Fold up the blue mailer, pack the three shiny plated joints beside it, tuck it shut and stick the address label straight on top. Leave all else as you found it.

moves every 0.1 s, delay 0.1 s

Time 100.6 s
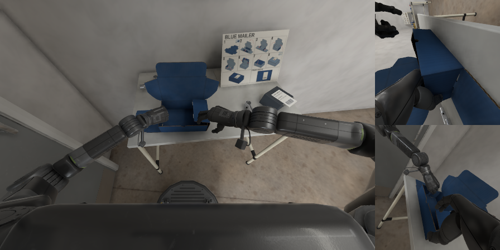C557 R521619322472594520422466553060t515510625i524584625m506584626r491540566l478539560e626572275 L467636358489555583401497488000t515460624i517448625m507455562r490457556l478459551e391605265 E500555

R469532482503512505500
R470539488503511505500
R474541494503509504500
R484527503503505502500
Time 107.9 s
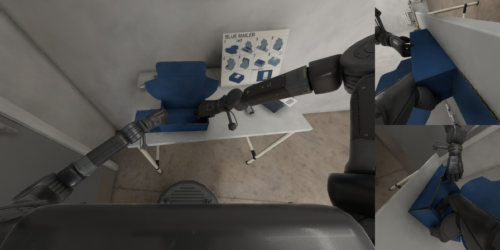C557 R524637351502591542400501501032t516524624i524572625m506571624r490541563l478540557e594535308 L467636358487543589401498487000t514460624i517448625m507455562r490457556l478459551e394610259 E500555

R501505501507502495500
Rt500504500m500497500
Rt500505499i500495499m500497500
Rt500507498i500494499m500497499
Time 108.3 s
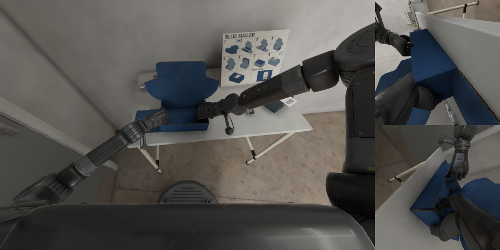C557 R524637352505589546400505502028t515527624i523571625m506568624r490541563l478540557e590533309 L467636358487543589401498487000t514460624i517448625m507455562r490457556l478459551e394610259 E500555

Rt500508498i500494499m500496499
Rt501508498i500494499l501500499
Rt501509498i499494499m500496499r500500499
Rt501510498i499493499
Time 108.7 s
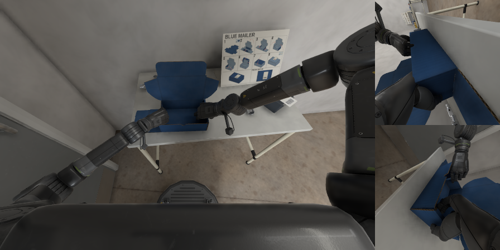C557 R524638352505589546400505503023t515529623i524568625m506566624r490541562l479540556e590533309 L467636358487543589401498487000t514460624i517448625m507455562r490457556l478459551e394610259 E500555

R501500501t501511498m500496499r499500499l500500499
Rt501512497i499492498m499495499r499500499
R502499501501499501500t502513497i499492498m499494499
R502499501500498504500t502514496i499491498m500494498r500501499
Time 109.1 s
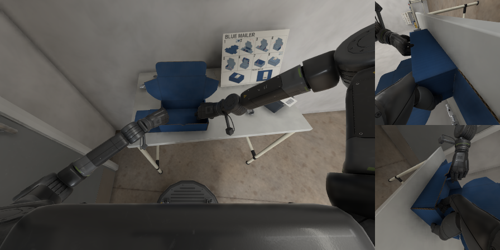C557 R525638352505588546400504502018t515531623i523565625m506564624r490541561l478540555e591534309 L467636358488543589401498487000t514460624i517448625m507455562r490457556l478459551e394610259 E500555

R503500501500496508500t502515495i499491498m500494498
R503501501500494511500t501516495i499491498m500493498l500500499 Lt508479491i504519491
R504500501500494512500t501517495m500493498r500500499
R504500501500494512500t501517494i499491497m500492497
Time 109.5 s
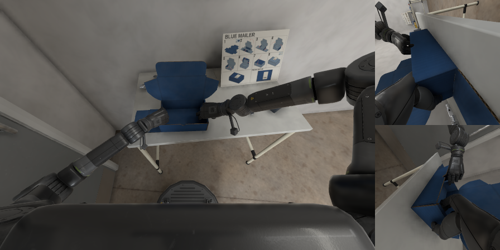C557 R526638352490588546401491495012t516535623i523562625m506562624r490542560l478540554e605546303 L467636358487543589401498487000t514460624i517448625m507455562r490457556l478459551e393610259 E500555

R503500501500494512500t502518494i499490497m499491496
R503500501500495509500i499489497m499490496
Rt502517493m499489495
R500500501500499502500t502518493i498487495m499486494r500501499l501501499
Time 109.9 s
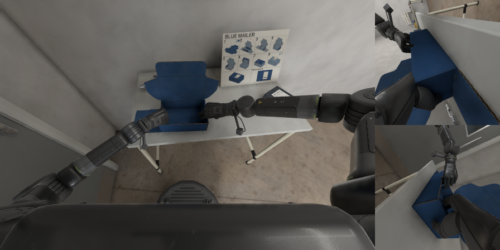C557 R526638352477586545403479489009t516538622i523562625m506562625r490541560l478540554e613559296 L467636358488543589401498487000t514460624i517448625m507455562r490457556l478459551e393610259 E500555

Rt502519493i498485495
Rt502520492m500485493
Rt502521491i498485495r500500499
Rt502522490i498485494m499485492
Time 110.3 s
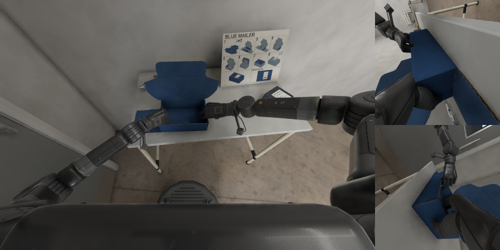C557 R526638352476586545403479489009t516538622i524561625m507561625r490542559l479541553e613560295 L467636358487543589401498487000t514460624i517448625m507455562r490457556l478459551e394610259 E500555

R499500500500502497500t501512496i499492498m499492497
R497499500500505491500t499500500i499500500m499500500r500500501
R495498500500507487500t500499500i499500500
R495498501500508485500t500501500
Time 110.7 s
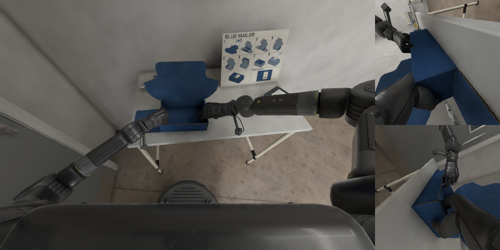C557 R526637352490588547400491496014t515534623i523563626m506562625r490542559l479541553e607549301 L467636358487543589401498487000t514460624i517448625m507455562r490457556l478459551e394610259 E500555

R498498501500506488500i500499499
R501498502500503493500
Rt500505499
Rt500505498i500497500m501498499
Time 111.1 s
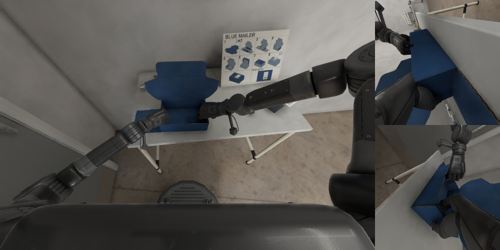C557 R526637352500588547400500500014t516535623i523564625m506563625r490542559l479541553e598537306 L467636358487543589401498487000t514460624i517448625m507455562r490457556l478459551e394610259 E500555

Rt501511497i499492498m500492497r500498505l500498505
Rt503525489i498484494m499484493r500499503l500499503 L499509500499500501500
Rt505535481i497479491m499479489r500500499l500500499
hold
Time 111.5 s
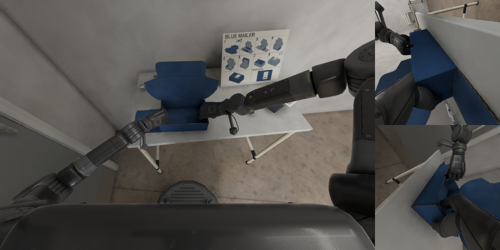C557 R527637352500588547400500500003t516540622i523558624m510558624r490541561l478540555e597537306 L467636358488543589401498487000t514460624i517448625m507455562r490457556l478459551e394610259 E500555

R499500500500500501500t504535481r500500497
R499500499499498504500i497485494r500501497l501501498
R500499499499496507500m495483491
R500499499500494511500
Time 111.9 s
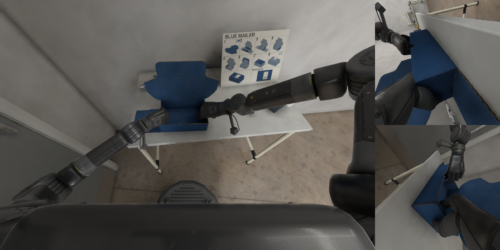C557 R527637352494589546400495498003t516540622i522558624m510558624r490542558l479541553e602542304 L467636358488543589401498488000t514460624i517448625m507455562r490457556l478459551e394610259 E500555

R501500500500494512500r499501498l500501498
R501500500500494512500
R501499500500495509500 L498509500
hold
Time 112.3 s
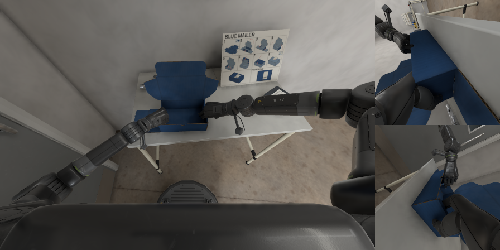C557 R527637352478586545403480490003t516541622i522558625m509559625r490543556l478542551e612558296 L467636358488543589401498488000t514460624i517448625m507455562r490457556l478459551e393609259 E500555

Rt505531482i498483492m495481489
hold
hold
R499500499500499501500
Rm494480488
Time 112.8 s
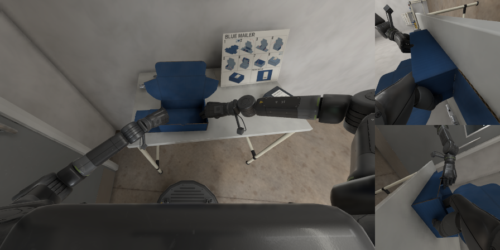C557 R527637352476586545403479489003t517541622i523558625m510559625r490543556l478542551e613559295 L467636358488543589401498488000t514460624i517448625m507455562r490457556l478459551e393610259 E500555

hold
hold
R497502500500502496500t503525488i499487495m496484491
R496506500500505492500t503517492i500491496m497487493r500501499
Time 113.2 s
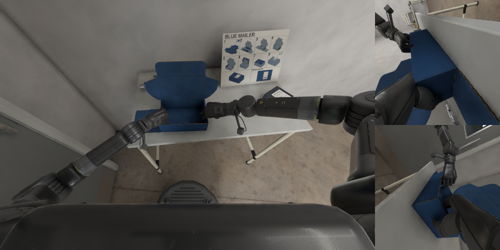C557 R527637352478586545402480490003t516541622i523559625m507559625r490543556l478542551e612558296 L467636358488543589401497488000t514460624i517448625m507455562r490457556l478459551e393610259 E500555

R496508500500505491500t503513495i500494497m498490495
R497511500499504492500t503510496i499496498m500493496
R498513500499503494500t503509497i499498499m499494497
R498515501499503494500t501509498m500496499
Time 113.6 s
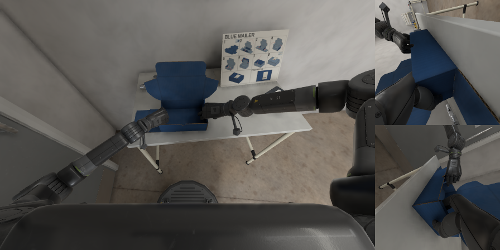C557 R526638353490587548400491496005t515538622i523558624m506558623r490544554l478542550e606548303 L467636358488543589401497487000t514460624i517448625m507455562r490457556l478459551e394610260 E500555

R498516500498503494500t501508498m500497499r500500501
R499517500498503493500t501508498i500499500l500500501
R499517500498503493500t501508498m500498500
R500516500498503493500t501508498
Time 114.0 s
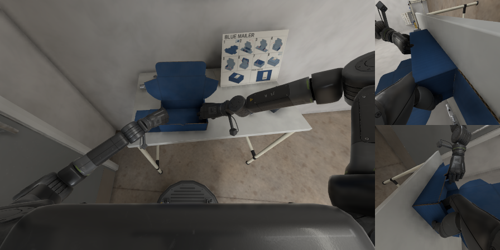C557 R526639353498587548400498500006t515536623i523557624m506557624r490543553l478542551e598541307 L467636359488543589401497487000t514460624i517448625m507455562r490457556l478459551e394610260 E500555

R500515500497503493500t501508498m500499500
R501515500497503494500e480494509
R501514500498502496500e488502506 Lt509479491
Rt502508497e496506503
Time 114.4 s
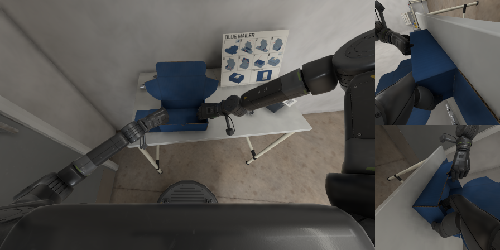C557 R526639353506587548400506503007t514535624i523557624m506557624r490543553l478542551e591535310 L467636358487543589401497487000t514460624i517448625m507455562r490457556l478459551e394610260 E500555

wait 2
Ri500501501
Rt501508498
R503512499
R503506499497498504500
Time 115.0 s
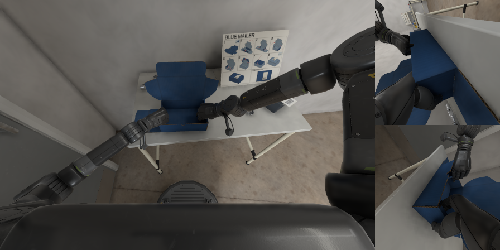C557 R526639353507587548400506503008t514535623i523558625m506557624r490543553l478542551e591535310 L467637358487543589401497487000t514460624i517448625m507455562r490457556l478459551e394610260 E500555

R504500499497496508500t501506499r500500502
R504495500499495511500t501502500r500500501
R505491501500495511500t501500500m500501500r500500499
R503492501500496507500t500498500i500502500m500501500
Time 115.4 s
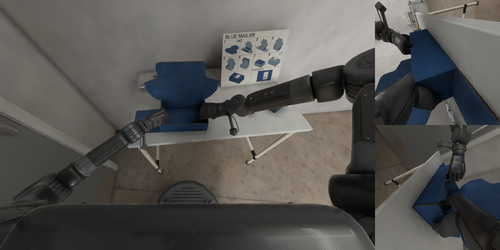C557 R526637352492588546400493497009t515535624i523558625m506558624r490543555l478542551e604544303 L467636357488543589401497487000t514460624i517448625m507455562r490457556l478459551e394610258 E500555

Rt500497500i500503500m500502500r500500499
hold
hold
Ri500501500m500502500r500498502l500499501
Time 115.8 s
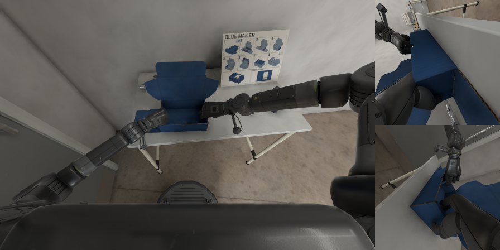C557 R526636352490588546401491495014t515532624i523561625m506560624r490543554l478542551e606545302 L467636358488543589401498488000t514460624i517448625m507455562r490457556l478459551e394610259 E500555

Rt500499500i500502500r500498506l500498504
Rt500498501m500502501r500497506l500499504
R500500500m500502501r500499506l501499505
Rt500502500i500499501m500499501r500499507l501499505
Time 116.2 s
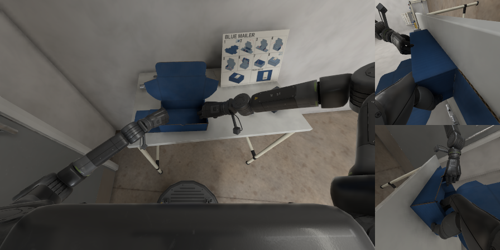C557 R526636352490588546401491495018t514530625i523563625m506563625r490540561l478540556e606545302 L467636358488543589401498488000t514460624i517448625m507455562r490457556l478459551e394610259 E500555

Rt501507500i500497501m500495500l501499504
Ri500496500r500500503
Rt500505500i500494500m500495500
Rt500505500i500495500m500500499
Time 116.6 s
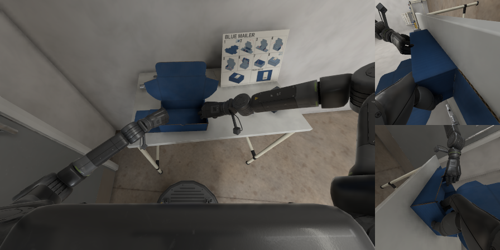C557 R526636352490588546401491495008t515536625i523559626m506559626r490540566l479539560e606545302 L467636358488543589401498488000t514460624i517448625m507455562r490457556l478459551e394610259 E500555

Rt500502499i500499499m500499499
Ri500500499r500500499l500500499
Rm500498500
hold
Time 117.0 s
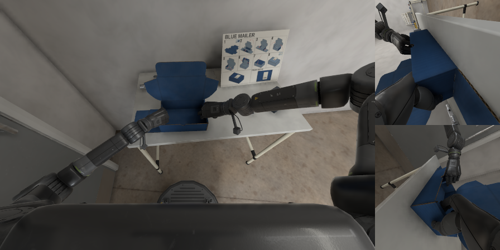C557 R526636352490588546401491495008t515536624i524559625m506559626r490540565l478539559e606545302 L467636358488543589401498488000t514460624i517448625m507455562r490457556l478459551e394610259 E500555

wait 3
R500499500
hold
hold
Rr500501499l501500499
hold
Rt501504499i500498500m500497499 Lt506484494i503514494
R500503501t501508498i499496499m500495498r500500499l500500499 Lt502494498i501505498
R500506501t502513496i499494498m500493497r500500497l500500498 L499508500t500501500i499500500
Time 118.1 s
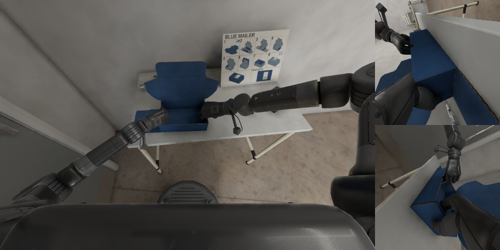C557 R526636352490588546401491495007t515537624i524558625m506559626r490541564l479539558e606545302 L467637358488543589401497487000t514460624i518447625m507455562r490457556l478459551e394610259 E500555

R500507500t502514495i499493497m499493496l501500497 L500507500i499499500
R500509500t502514495r500500497 L500505501i500501500
Ri499495498r500500497l501501498 L500503501t501500500i500500499
Rm500494498l500500498 L500503501502500500500t501501500i500498500
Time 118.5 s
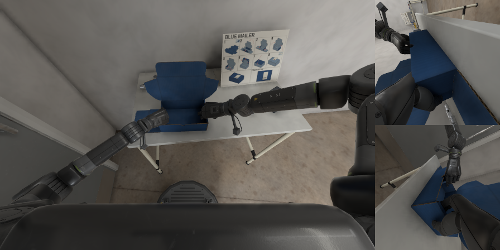C557 R526637352490588547401491495004t514538624i524557624m506557624r490540560l479539555e606547302 L467637358488545588401497488000t514463624i517446625m506455562r490457556l478459551e393609260 E500555

R501506500499500500500t504514496r500501497l500500498 L500502501t501508500i498490499m500501503r500501502l500501501
L500501501t501504500i499495500m500501506r500503503l500500503
Lt501509500i499492500r500503504l500501503
Rr499501498l500501499 L500497501t501510500i499493501m500500507r500501506l501503503
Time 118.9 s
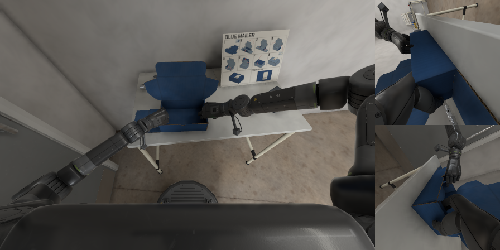C557 R526637352489588547401491495005t514538624i523557625m506558625r491541558l479539553e606547302 L467637358488545589401497488007t515469624i516439625m507456567r490460559l478459554e393609259 E500555

L495480500498499500500t501510500l501502505
L490463500493498500500t500503500m500501504r500500502
Rr500501499l500501499 L484463499487498500500t499498500i500499500m500500502r500500502
L481474497483498500500m500500502r500500502l500500501
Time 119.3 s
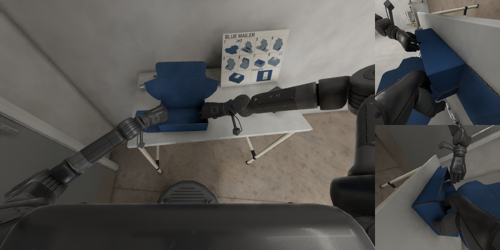C557 R526637352489588547401491495005t514538624i523557625m506558625r490542556l479541552e606547302 L464628357486550585401497486017t516477624i515433626m507457573r490460564l479461558e388601264 E500555

L478484496482497500500t500497500l500500501
L478489496482497500500r500500501
L477494496481497501500r500500501
L476495497481497501500
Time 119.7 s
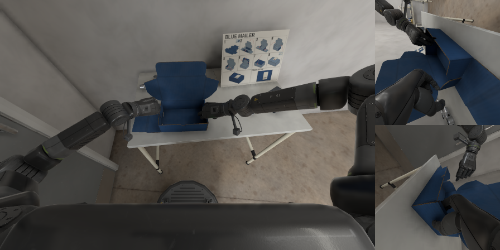C557 R526637352490588547401491495005t514538624i523557625m506558625r490543556l478541551e606547302 L454622354483572567402491484014t515474624i515433626m507457574r490460566l478461559e381589269 E500555

L475495496481496501500
L473497496482496502500
L470499496482495503500
Rt505514495 L466501496483494504500
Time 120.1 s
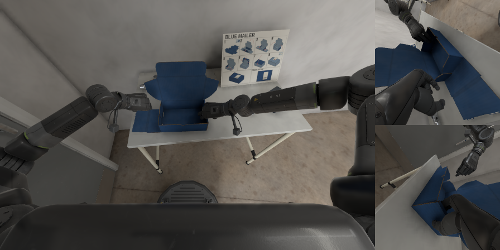C557 R527638352490588547401491495005t514538624i523557625m506558625r490543556l478541551e606547302 L442622351477586545403484481014t515474624i515433626m507457574r490460566l478461559e379582271 E500555

L462503495483493505500
L460505494484493505500
L458506494484492506500
L458507495484492507500
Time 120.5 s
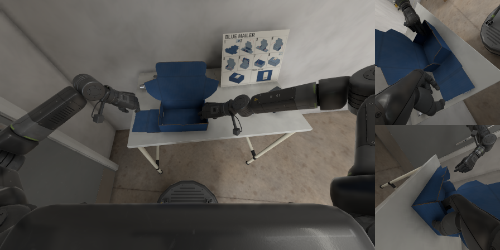C557 R527638352490588547401491495005t515538624i523557625m506558625r490543556l478541551e606547302 L426624348468592521407473476014t515474624i515433626m507457574r490460566l478461559e377578271 E500555

L458507495484492507500
L459507494484492507500
L458507494484492507500
L461507495485493506500
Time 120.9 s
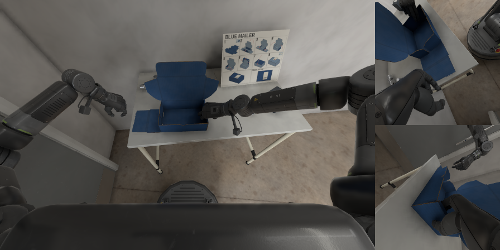C557 R527638352490588547401491495005t515538624i523557625m506558625r490543556l478541551e606547302 L408627344458591496413458474014t515474624i515433626m507457574r490460566l478461559e377576273 E500555

L475504497490496504500
hold
L500499500
hold
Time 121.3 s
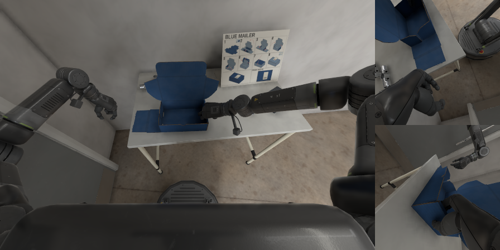C557 R527638352490588547401491495005t515538624i523557625m506558625r490543556l478541551e606547302 L401628343455588486415453475014t515474624i515433626m507457574r490460566l478461559e378576275 E500555

hold
hold
L501500501
L502500502
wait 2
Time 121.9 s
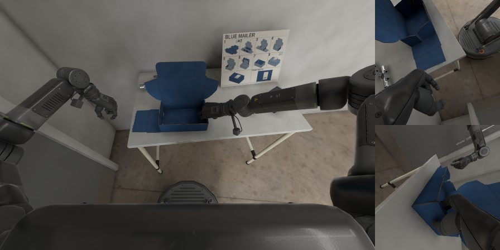C557 R527638352490588547401491495005t515538624i523557625m506558625r490543556l478541551e606547302 L401628344455588486415453475014t515474624i515433626m507457574r490460566l478461559e379576275 E500555

hold
Lt501500500i500498500
Lt520491499i500489501m499500509r500500502
Rt506514495i499494498 Lt543472489i500460495m497482539r499497524l500500510
Lt548454474i504439481m496434549r495464552l495487535
Lt527444460i507445475m496403521r493411538l485448542
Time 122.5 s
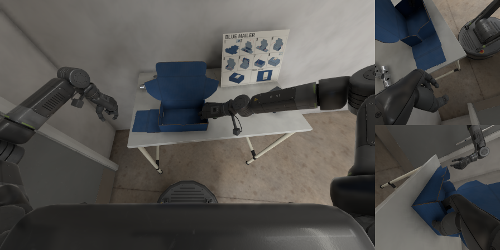C557 R527638352490588547401491495005t515538624i523557625m506558625r490543556l478541551e606547302 L401628344455588486415453475020t559448614i516391621m503434618r489455597l479461575e379576275 E500555

Lt495447460i509467478m501413485r494407506l479422515
Lt487467474i508487489r497437479l486438493
Lt490487490i505494494m502486489l496468482
Lt495497500m501496496r500492492l501489491
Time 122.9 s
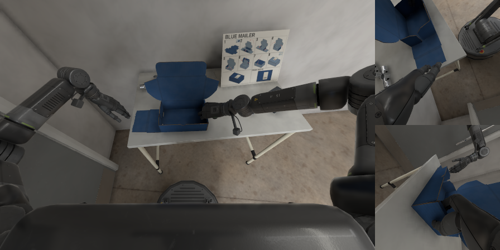C557 R527638352490588547401491495005t515538624i523557625m506558625r490543556l478541551e606547302 L401628344455588486415453475029t559397574i525359599m504349604r482360603l459385593e379576275 E500555

L500504500r500497496l501494494
L499518498500499500500
L498529497r500499499
L499529498500499500500l500501500
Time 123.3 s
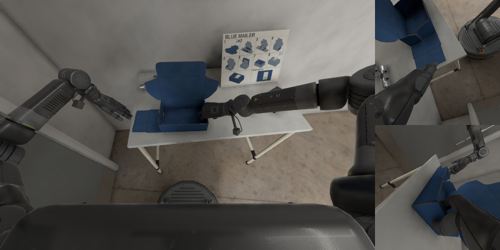C557 R527638352490588547401491495005t515538624i523557625m506558625r490543556l478541551e606547302 L401633343455588486416453474030t555396574i527357597m505347602r482355597l461378587e379578274 E500555

L502519500l500501500
L505510500l500501501
L506505500m499500500l499497496
L507504500l499496495
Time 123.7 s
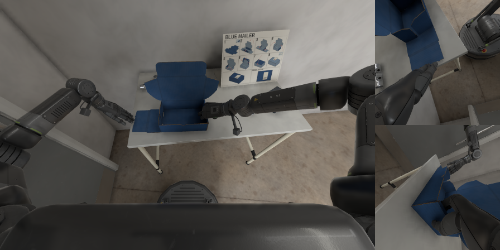C557 R527638352490588547401491495005t515538624i523557625m506558625r490543556l478541551e606547302 L402639344457589487415455473029t555396574i527357597m505348604r482355597l461381590e379580274 E500555

L509501500m499498498
L509493499499501500500
L509484500500501498500m500497496
L509479500501500495500
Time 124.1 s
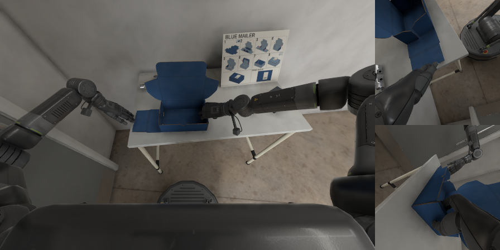C557 R527638352490588547401491495005t515538624i523557624m506558625r490543556l478541551e607547302 L403637343458590487414456473027t555396574i527357597m502353609r482355597l461380589e379579273 E500555

L510479500502500492500m503493492
L512484499503501491500m503490490
L517494500503501490500m503488488
L524514500503501488500m504487487
